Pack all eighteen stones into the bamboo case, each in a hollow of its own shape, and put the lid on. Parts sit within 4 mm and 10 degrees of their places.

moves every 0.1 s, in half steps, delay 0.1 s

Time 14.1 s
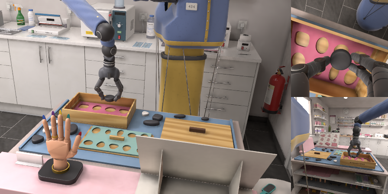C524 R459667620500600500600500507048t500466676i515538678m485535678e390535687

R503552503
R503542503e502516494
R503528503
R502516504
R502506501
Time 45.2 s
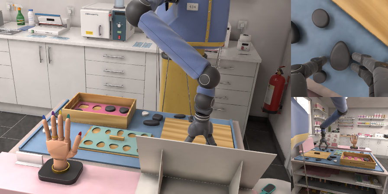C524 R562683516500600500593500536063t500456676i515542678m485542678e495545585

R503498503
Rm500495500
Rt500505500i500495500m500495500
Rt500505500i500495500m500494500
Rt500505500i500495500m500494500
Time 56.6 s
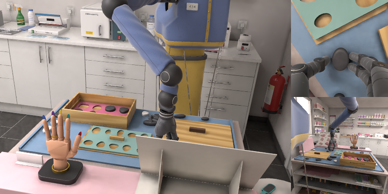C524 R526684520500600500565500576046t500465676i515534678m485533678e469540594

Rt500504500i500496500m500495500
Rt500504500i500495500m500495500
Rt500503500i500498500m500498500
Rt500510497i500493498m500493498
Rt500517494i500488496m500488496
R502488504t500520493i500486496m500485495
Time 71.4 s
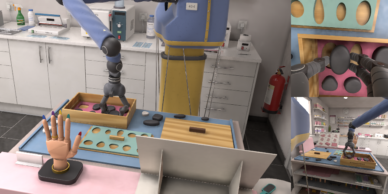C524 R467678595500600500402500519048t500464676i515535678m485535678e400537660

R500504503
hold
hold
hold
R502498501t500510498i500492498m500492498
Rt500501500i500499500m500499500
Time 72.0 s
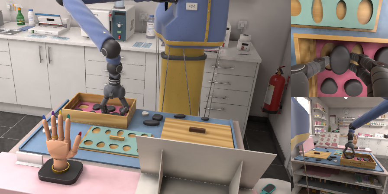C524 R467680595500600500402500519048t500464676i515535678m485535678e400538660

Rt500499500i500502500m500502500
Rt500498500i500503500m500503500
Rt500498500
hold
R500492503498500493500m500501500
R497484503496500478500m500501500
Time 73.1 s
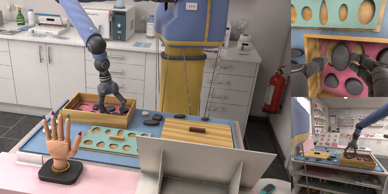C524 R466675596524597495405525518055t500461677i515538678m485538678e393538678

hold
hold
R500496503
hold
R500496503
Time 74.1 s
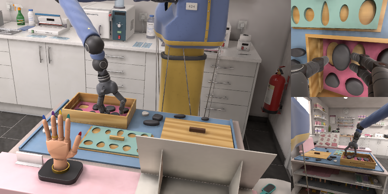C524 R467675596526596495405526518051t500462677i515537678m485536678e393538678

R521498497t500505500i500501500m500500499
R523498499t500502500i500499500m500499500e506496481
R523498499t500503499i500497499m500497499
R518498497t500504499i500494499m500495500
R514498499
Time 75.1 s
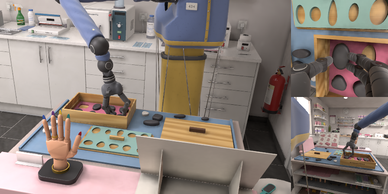C524 R473676594526596495405527518038t500469676i515530678m485529678e394538674

Rm500501500
Rm500501500
R504498501
hold
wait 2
R502482501t500498500i500501499m500501499
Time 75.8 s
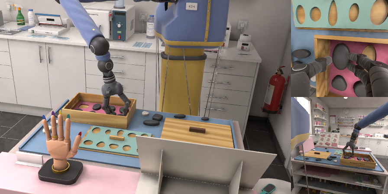C524 R473676594526596495405526518040t500468677i515531678m485531678e394538673

R503466503m500502499
R514450505i500501500m500501500
R529440507500502503500
R543450509502512510500
R555468511505520515500
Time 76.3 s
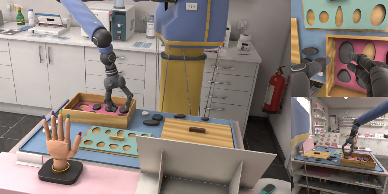C524 R478664595523597494405524522043t500466677i515532678m485532678e394535674

R560484510507528517500e527490430
R559492509507532517500
R556494509507534517500
R553496512508534515500
R555498514508534515500
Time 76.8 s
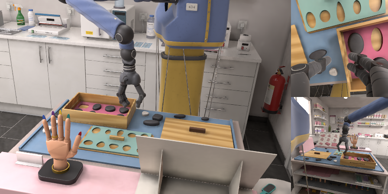C524 R491662597508600495412509547043t500466677i515532678m485532678e401534658

R556500512509534514500
R556500509506536508500
R557502511503538503500
R553512512500538500500e530508460
R550522512500536500500
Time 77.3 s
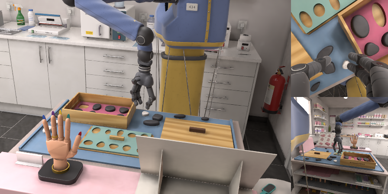C524 R506664600500600500435500576043t500466677i515532678m485532678e415535635

R549526511500538500500
R552528511501538498500
R552528511500534500500
R550528510500528500500
R545524510498518499500
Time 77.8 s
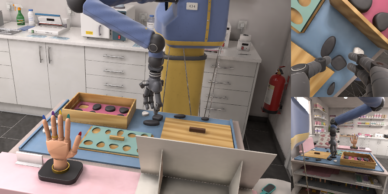C524 R519672602500600500463500593043t500466677i515532678m485532678e426541624

R533518508498510499500e522516482
R516508506e511502491
R507500504
R503496503
hold
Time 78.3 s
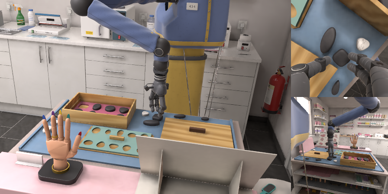C524 R524675603500600500467500594043t500466677i515532678m485532678e429542621

Rt500496500i500504500m500504500
R505502504t500489500i500511500m500511500
R506506505
R506508508
R506508508500498500500
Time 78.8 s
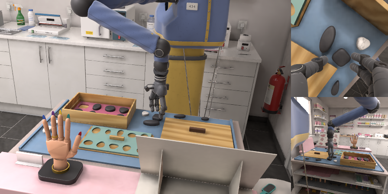C524 R524677603500600500467500594063t500456677i515542678m485542678e430544620

R506510505
R505510504
R503510503
R503512503
R503512503
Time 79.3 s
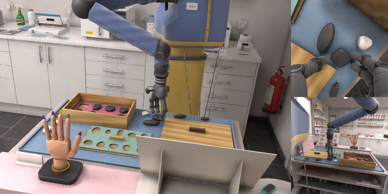C524 R525680604500600500466500594065t500456677i515543678m485543678e431546620

R502510504
R502510501
R502510501
hold
hold
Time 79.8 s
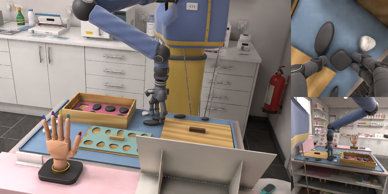C524 R525684604500600500466500594065t500456677i515543678m485543678e431548620

hold
Rt500505500i500495500m500495500
hold
Rt500505500i500495500m500495500
Rt500505500i500495500m500495500
Rt500505500i500495500m500495500
Rt500505500i500495500m500495500
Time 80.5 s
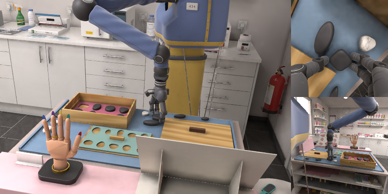C524 R525683604500600500466500594053t500461677i515538678m485537678e431548620

Rt500501500i500499500m500499500
Rt500506499i500496499m500496499
Rt500511497i500492498m500492498
Rt500515496i500489497m500489497
R503490503
R502474504t500514497i500488498m500489498
R492454503500504500500
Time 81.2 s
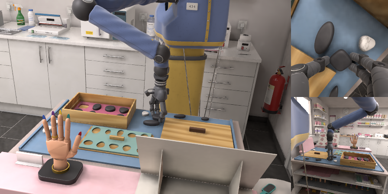C524 R525682604500600500466500594049t500464676i515536678m485535678e430547620

R475434507500514500500
R462430509500524500500
R460438512502532501500e459464541
R461450511502538501500e463468539
R464462508500540500500
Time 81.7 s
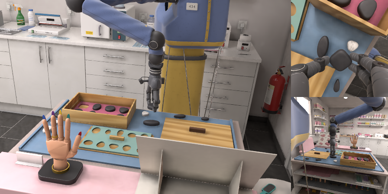C524 R516666606500600500489500599049t500464677i515535678m485535678e420538630

R464470508502540501500
R464476511502540501500
R464480511500540500500
R460484512500538500500
R458488511502538501500
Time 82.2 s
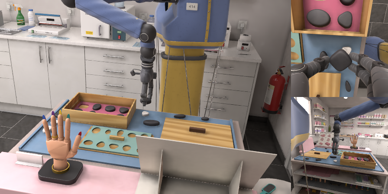C524 R505660608501600500526500596049t500464677i515535678m485535678e411536642

R458494511500540503500
R458496511499540502500e472498547
R460496510500538500500e469496550
R458496511500538500500e472496550
R458496511500538500500e474500551
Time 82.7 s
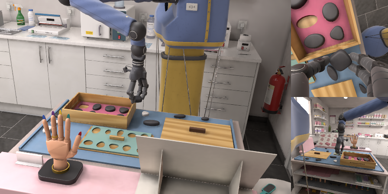C524 R493660611500600500560500580049t500464677i515535678m485535678e403535654

R458496511500540500500e475506553
R458496511500540500500e476502551
R458498511499538502500
R458496511499538502500
R458494511502540501500
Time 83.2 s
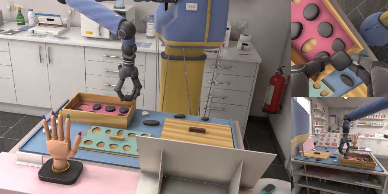C524 R481660613500600500585500553049t500464677i515535678m485535678e397535667

R458496511502540501500
R460496510500538500500
R458496511500538500500
R460496512499540502500
R460496512499540502500
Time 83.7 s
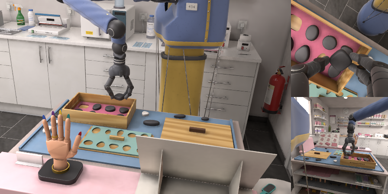C524 R470660616500600500598500519049t500464677i515535678m485535678e392536679

R458496511500540500500
R458496511500538500500
R458498511500538500500
R458496511500540500500
R458496511499540502500
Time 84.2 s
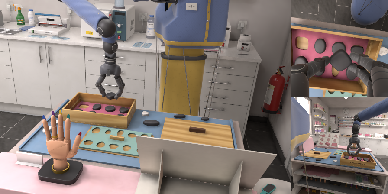C524 R459660618500600500599500485049t500464677i515535678m485535678e390536689

R458496511499538502500
R458496511500538500500
R458496511500540500500
R458498511500540500500
R458500511500540500500
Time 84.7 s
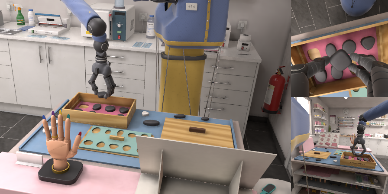C524 R447660621500600500587500450049t500464677i515535678m485535678e387536700

R457500513499538502500
R451502513500538503500
R441504515500536500500
R433506516500532500500
R434506517500524500500
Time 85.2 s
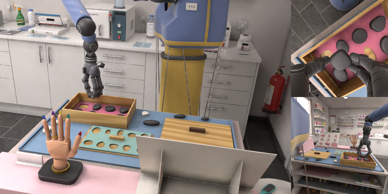C524 R432662624500600500564500423049t500464677i515535678m485535678e386536711

R450504515499514502500
R471502509e501508523
R490498505e502510510
hold
hold
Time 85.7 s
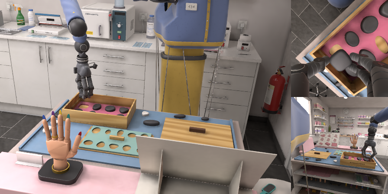C524 R423663626500600500557500418049t500464677i515535678m485535678e386537718

hold
R503496503500500500500
R502498501
R502508501
R503520503500498500500
R503536503
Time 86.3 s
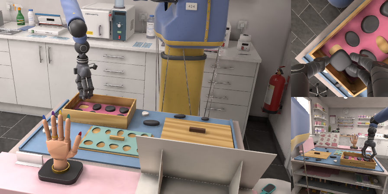C524 R423665626500600500557500418049t500464677i515535678m485535678e386536718

R502548501500498500500
R502550501
R503542503
R503528503
R503516503
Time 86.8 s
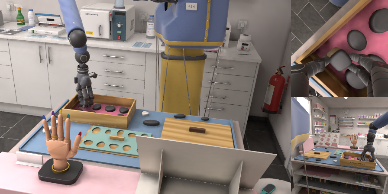C524 R423678626500600501558501418049t500464677i515535678m485535678e386537712

R502506504
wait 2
R502498501t500511497i500492498m500492498
Rt500504499i500497499m500497499
Rt500499500i500501500m500501500
Rt500498500i500502500m500502500
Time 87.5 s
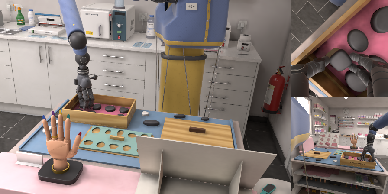C524 R423680626500600500558500418051t500463676i515536678m485535678e386537710

Rt500497500i500503500m500503500
Ri500503500m500503500
Rt500498500
Ri500502500
R502496501502500501500i500502500
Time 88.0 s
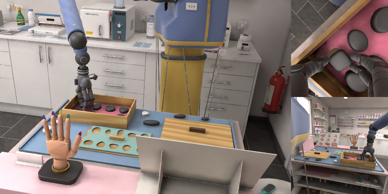C524 R423680626500600500558500418057t500460677i515539678m485538678e386537710

R504490498512500508500t500499500
R504482495524500515500
R505476491530500521500i500499500
R506476490528500522500i500499500
R504484495519500514500
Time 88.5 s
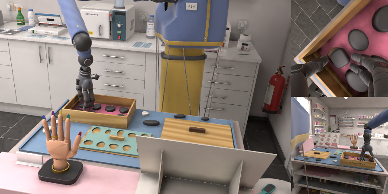C524 R423677625489598516557519420058t500459677i515540678m485539678e388538696

R502492501
hold
hold
R502496504t500504500i500497500m500497500
R499498507t500503500
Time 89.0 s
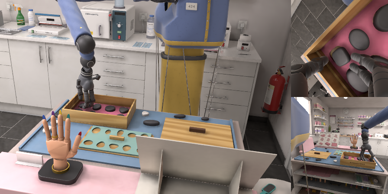C524 R423675625485596522556526421057t500459677i515539678m485538678e390538687

R496498510t500503500i500497500
R495496512t500505499i500496499m500496499
R494496513t500501500i500499500m500499500
R492498515i500499500m500501500
R495498512
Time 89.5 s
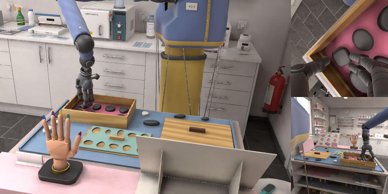C524 R421676628485596522556527421050t500463676i515536678m485535678e389538690

R498496509m500501500
R499496504
hold
hold
R502484504i500498500
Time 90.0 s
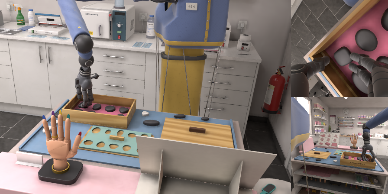C524 R420676628485596522556527422051t500463676i515537678m485536678e389538691

R504468501
R520454496497500500500
R537448488493502496500
R561458479485506490500
R579476471476510485500
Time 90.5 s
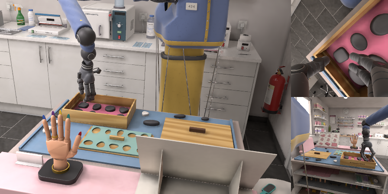C524 R428666625489598516555520419051t500463677i515536678m485536678e388537695

R587490470475514483500
R589494469476518485500
R595496464484522488500
R602496462491524495500e513498431
R605498459498524499500e521494404
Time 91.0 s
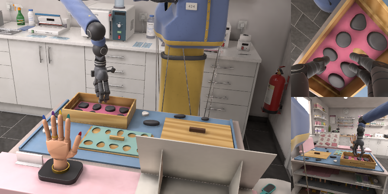C524 R452664616500600500541500409051t500463677i515536678m485536678e389536690

R604496458498524499500e528492399
R602498462500524497500e532498403
R603496465500524497500
R603496465500524500500
R602496462500522500500
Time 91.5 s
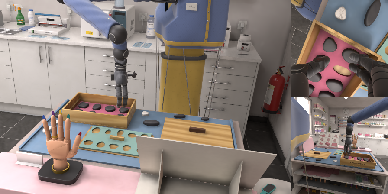C524 R479664604500600500519500402051t500463677i515536678m485536678e400536661

R598498464500522500500
R593502464498522499500e550504416
R589518469498520499500
R585532471498518499500
R579538471500514500500
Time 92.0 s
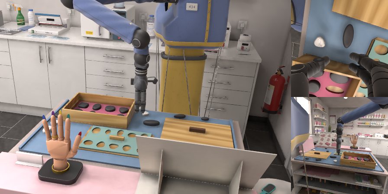C524 R504668594500600500500500400051t500463677i515536678m485536678e416539635

R571534474500510500500
R554526481498506499500e539520459
R536516489e523512477
R518504495e507504492
hold
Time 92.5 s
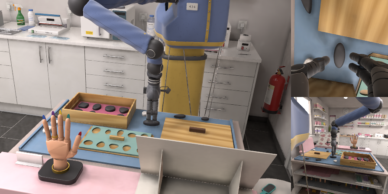C524 R516675589500600500495500400051t500463677i515536678m485536678e426543624

hold
hold
R497506503
R495516503500498500500t500504499i500497499m500497499
R495528503t500502500i500498500m500498500
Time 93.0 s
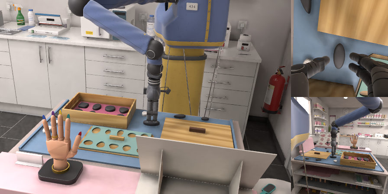C524 R515677589500600500495500400050t500463676i515535678m485536678e425544625

R497532503t500505499i500496499m500497500
R500528503t500500501i500500501m500499501
R502518501
Ri500501500
Rt500499500
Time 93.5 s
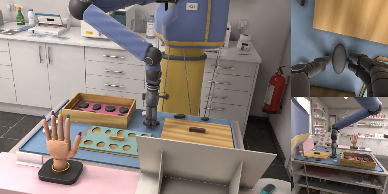C524 R515684589500600500496500400046t500465677i515534678m485534678e426548624

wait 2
Rt500505500i500496500m500495500
hold
Rt500505500i500496500m500495500
Rt500505500i500496500m500495500
Rt500505500i500496500m500495500
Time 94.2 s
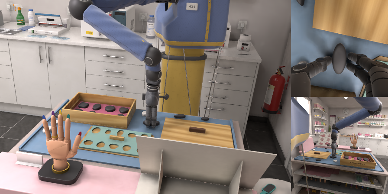C524 R515684589500600500496500400038t500469677i515530678m485529678e426548625

Rt500501500i500496501m500495500
Rt500501499i500501500m500499499
Rt500508497i500495498m500494498
Rt500517495i500490497m500490497
Rt500521493i500486496m500485496
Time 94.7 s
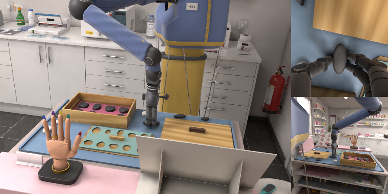C524 R515684589500600500496500400033t500472676i515527678m485526678e426548625

Ri500486496m500485495
R500482503i500485495m500484495
R497466503500498500500e492480506
R486448504500488500500e480468517
R471436506500476500500e468460530
